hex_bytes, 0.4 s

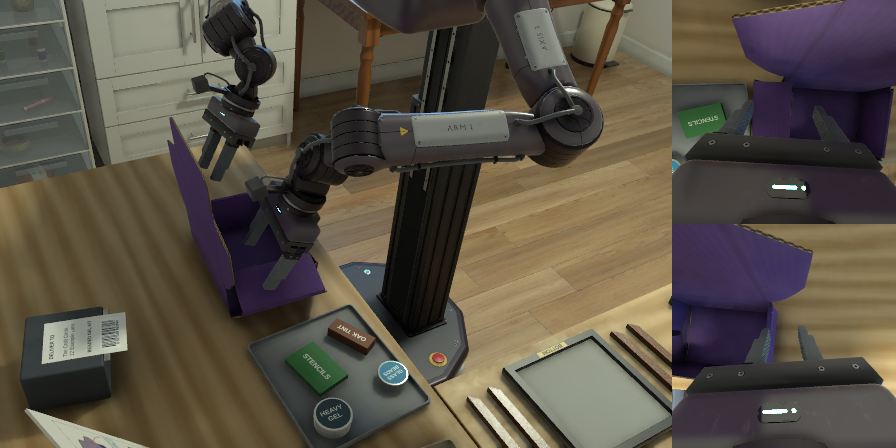R -184 699 1012, -38 87 -31, -59 3 80, 40. L -69 705 773, -43 90 -7, -41 -13 91, 86. Base. Camera 1623, 4 63 78, 100 -7 0

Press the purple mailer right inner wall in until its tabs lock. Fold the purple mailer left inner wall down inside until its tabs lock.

60465E9F369E80E98DA2D7DD66A7B54CC7F484373C800800800
